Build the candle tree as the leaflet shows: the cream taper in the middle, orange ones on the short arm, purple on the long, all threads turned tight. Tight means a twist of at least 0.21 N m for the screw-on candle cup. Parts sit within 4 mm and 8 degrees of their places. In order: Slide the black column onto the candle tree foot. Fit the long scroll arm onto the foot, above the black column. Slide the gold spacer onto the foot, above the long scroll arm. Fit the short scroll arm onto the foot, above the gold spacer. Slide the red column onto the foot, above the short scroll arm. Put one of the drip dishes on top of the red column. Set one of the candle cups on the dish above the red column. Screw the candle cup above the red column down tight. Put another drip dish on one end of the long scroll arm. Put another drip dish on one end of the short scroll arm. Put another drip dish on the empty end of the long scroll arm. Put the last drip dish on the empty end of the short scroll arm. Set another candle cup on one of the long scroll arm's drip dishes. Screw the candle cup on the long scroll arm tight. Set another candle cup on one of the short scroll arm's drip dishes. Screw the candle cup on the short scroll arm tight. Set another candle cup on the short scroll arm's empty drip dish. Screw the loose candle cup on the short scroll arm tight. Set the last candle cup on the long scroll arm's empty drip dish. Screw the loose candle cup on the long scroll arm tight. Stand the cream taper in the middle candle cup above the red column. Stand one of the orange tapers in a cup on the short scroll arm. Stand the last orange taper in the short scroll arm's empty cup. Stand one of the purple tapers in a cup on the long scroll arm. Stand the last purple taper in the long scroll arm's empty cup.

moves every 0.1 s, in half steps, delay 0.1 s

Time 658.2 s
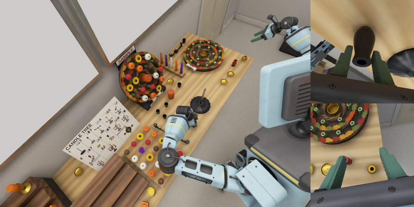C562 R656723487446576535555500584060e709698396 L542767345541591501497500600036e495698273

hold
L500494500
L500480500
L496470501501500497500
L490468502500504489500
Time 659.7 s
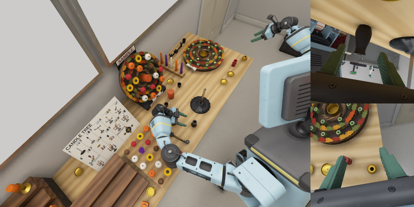C562 R656723487446576535555500584060e709698396 L526760347581557488514500599059e499709280

hold
L511506500
L523514498
L535522495501500502500
L541526495
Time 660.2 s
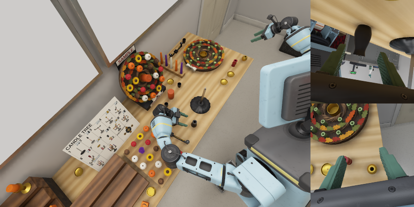C562 R656723487446576535555500584060e709698396 L529762347581557488514500599059e499710280

L542528492
L538528494e501506497
L536528494
L536526494
L528520495498500501500
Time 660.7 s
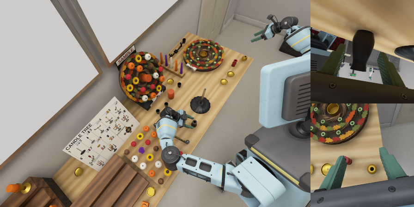C562 R656723487446576535555500584060e709698396 L540769345581558489514499599059e499713278

L516512498
L508506499
hold
hold
L500500500500500500460
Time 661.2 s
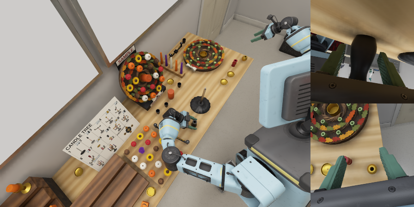C562 R656724487446577535555500584060e709698396 L544773344581558488514500599059e500714278

L500500500500500500460
L500500500500500500460
L500500500500500500461
hold
hold
L500482500
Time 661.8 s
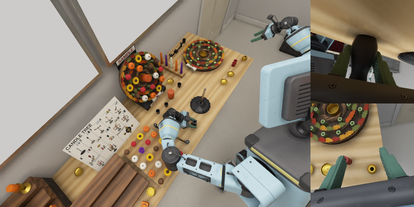C562 R656723487446576535555500584060e709698396 L544772344581558488514500599038e500714278

L501460504
L505428518500494500500
L510404531500490500500
L513392540502488499500e491452504
L514390542501486497500e494450511
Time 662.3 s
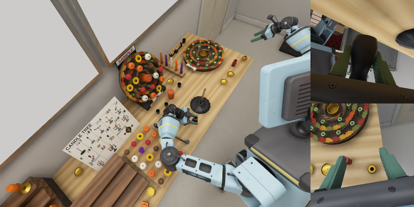C562 R656723487446576535555500584060e709698396 L545758348581558492510500599038e498709277

L512388542499486498500
L515388544500486500500
L515388544500486500500
L514392542502486499500
L512404536502486499500e506454515
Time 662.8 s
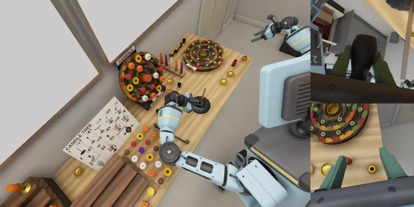C562 R656723487446576535555500584060e709698396 L549727360582558502497500600038e498696281

L510420531499488498500
L506442521
L503466514500496500500
L500484506
hold
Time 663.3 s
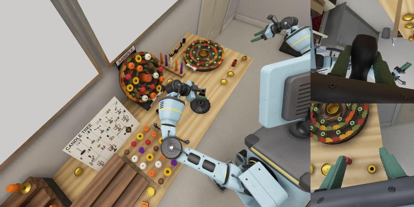C562 R656724487446577535555500584060e709698396 L552708367581557510488500599038e499687285

hold
L500500500
L503500501
L506500510
L514502525
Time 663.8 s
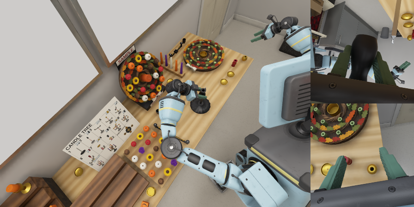C562 R656723487446576535555500584060e709698396 L552708367581557510488500599038e499687285

L524504546
L533504562
L533506562
L528508551
L518508534
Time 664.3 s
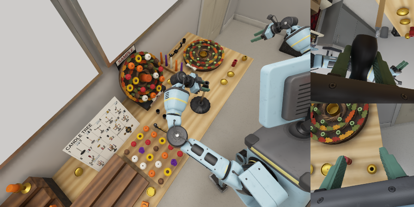C562 R656724488446577535555500584060e709698396 L559709381581557509488500599038e507687298

L510506520
L504504509
hold
hold
hold
L499504498
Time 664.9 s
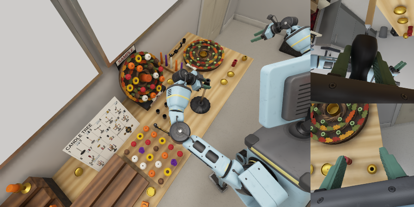C562 R656723487446576535555500584060e709698396 L561710385581557510488500599038e510688303

L499512498
L499518498
L499522498
L499526498
L500530500
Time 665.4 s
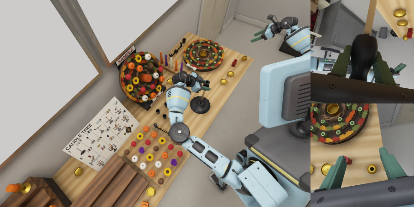C562 R656724487446576535555500584060e709698396 L561715385581557510488500599038e510690302

L500542500
L500560500
L500568500
L500570500
L502572499
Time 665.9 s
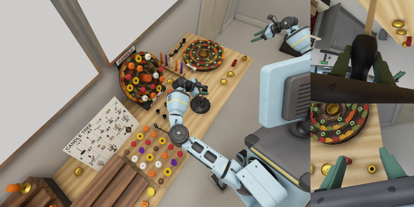C562 R656724487446577535555500584060e709698396 L561730385581557510488500599038e510697302

L502572499
L499572498
L498572501
L500572500
L502570499
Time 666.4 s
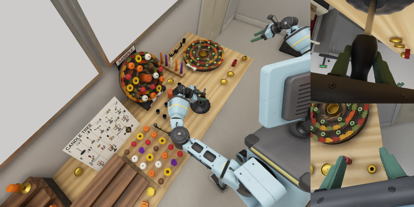C562 R656723487446577535555500584060e709698396 L561752385581557510488500599038e513710303

L500562500
L499550498
L499534498
L500522500
L500512500
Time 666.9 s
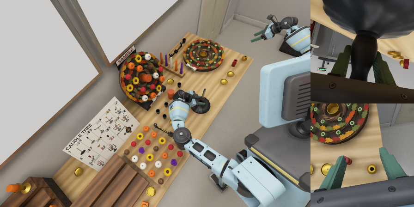C562 R656724487446577535555500584060e709698396 L561764385581557510488500599038e515716304

hold
hold
L500502500500500500518
hold
hold
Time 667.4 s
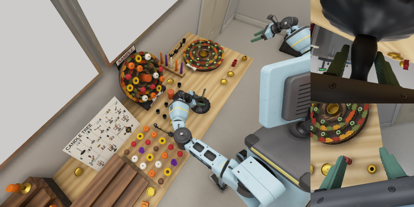C562 R656724487446576535555500584060e709698396 L561765385581557510488500599053e516717304

L500500500
L491494499
L477484496
L462478491501490502500
L453480480499472503500
L450482470499456503500
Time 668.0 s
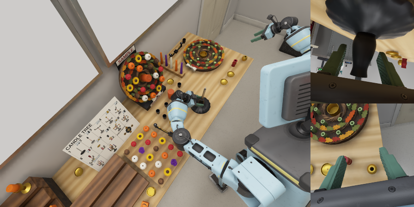C562 R656724488446576535555500584060e709698396 L556762384581558513485500599056e513715301

L449486462500444504500
L451492457498438505497
L454490458497438503500e453460396
L455490462497442503500e466450412
L456492464497444503500e476446428
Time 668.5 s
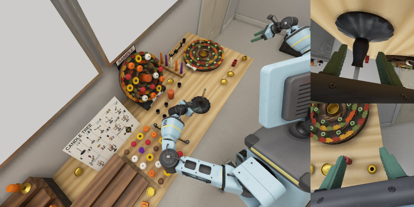C562 R656723487446576535555500584060e709698396 L542759374561561550437500578053e496708272

L462494468498452501500e484446448
L470494473498464501500e491454465
L472496477498468501500e495468470
L474496478497468499500e497486469
L476498477496468500500e498510462
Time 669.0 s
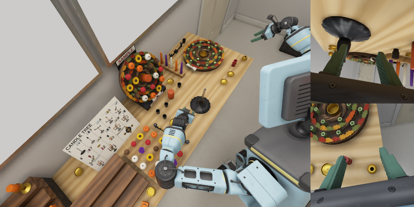C562 R656723487446576535555500584060e709698396 L532757365535563569411499546053e492695258

L471498475496464501497e500528455
L459498467496454501497e504542445
L452500459496446501500e507550441
L446498455496440501500e509538451
L437508443494428500500
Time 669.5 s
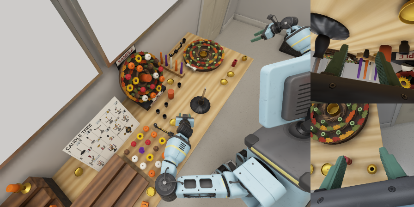C562 R656723487446576535555500584060e709698396 L523757356506566575400500508050e493703244

L430512435496416500500
L431520428495412498500
L436526428495414498500
L446530437495424498500e499516520
L457530450497438497500
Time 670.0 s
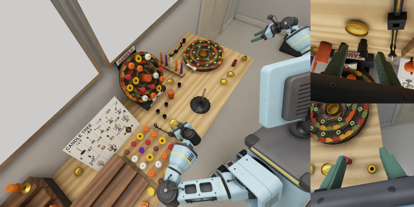C562 R656723487446576535555500584060e709698396 L505761338455570556422500437050e495710239

L471524464497458497500
L486516480497476499500
L495508491
L499502498500496500500
hold
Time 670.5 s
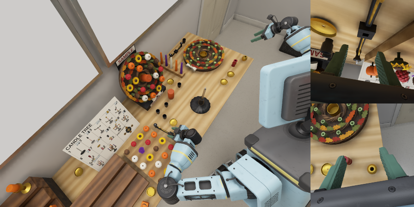C562 R656723487446576535555500584060e709698396 L498766329440572536448500414050e495713243

hold
L499512503
L497526503497500499500
L497538503
L498542501
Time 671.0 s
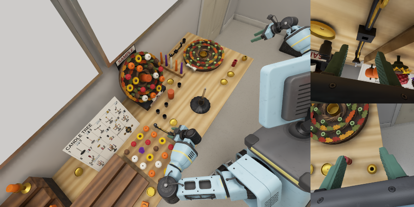C562 R656723487446576535555500584060e709698396 L498769330440572535449500414050e495714244

L499536498
L500524500
L501512502
hold
hold
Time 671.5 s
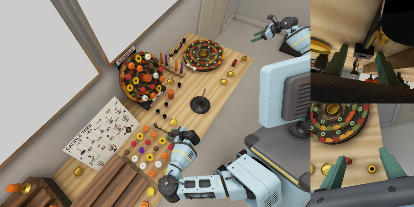C562 R656723487446576535555500584060e709698396 L498777330440572535449500414050e496717244

L502500499500500500460
L502500499500500500460
L500500500500500500460
L500500500500500500465
hold
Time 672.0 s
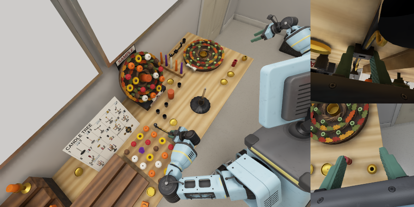C562 R656723487446576535555500584060e709698396 L498777330440572535449500414030e496717244

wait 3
L500484500
L502464506500506500500
L516442524500522500500
L533428541500540500500
L544418554500554500500e490458495
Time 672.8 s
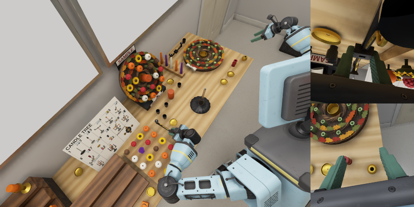C562 R656723487446576535555500584060e709698396 L500768333445572541439500420030e495714243

L553416563500564500500e491458499
L556412566502568499500e493460503
L558412566502568499500e493462509
L557410564500568500500e493462520
L557410564500568500500
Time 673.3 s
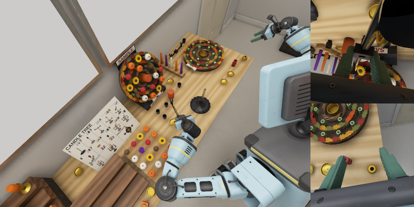C562 R656723487446576535555500584060e709698396 L515744350479572566404500471030e493704244

L558412561502568499500
L560410560502568499500
L563414557500570500500
L566418554500574500500
L573426549502578499500
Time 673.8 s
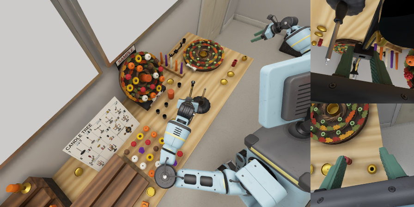C562 R656723487446577535555500584060e709698396 L532720367524573564407500536030e492695258

L577442539501580497500
L571466524500572500500
L563490512502558499500
L546504502502540499500
L529510497500524500500
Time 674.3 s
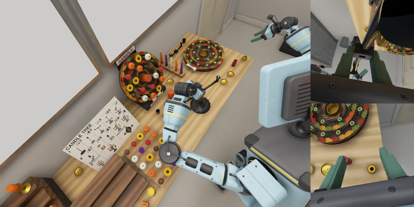C562 R656724488446577535555500584060e709698396 L551710374559572536447500585030e498694282

L514506497500512500500
hold
hold
L504502511
L510506526
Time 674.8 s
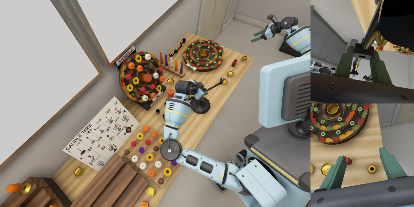C562 R656723487446576535555500584060e709698396 L553711374562572532454500589030e500696286

L518510540
L521512548
L517510538e519496531
L509508522e511496517
L504504509e505498507
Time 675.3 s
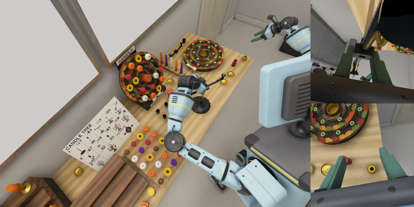C562 R656724488446577535555500584060e709698396 L558714385562572531454500589030e504696295

hold
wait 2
L500502500
L502510499
L502516499
L502520499
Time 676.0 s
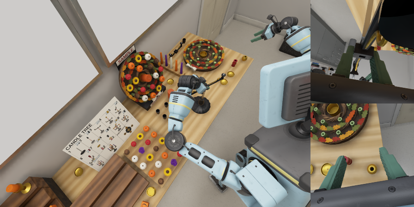C562 R656724487446576535555500584060e709698396 L558715385562572532454500589030e505696296

L502524499
L500530500
L500540500
L500556500
L499566498
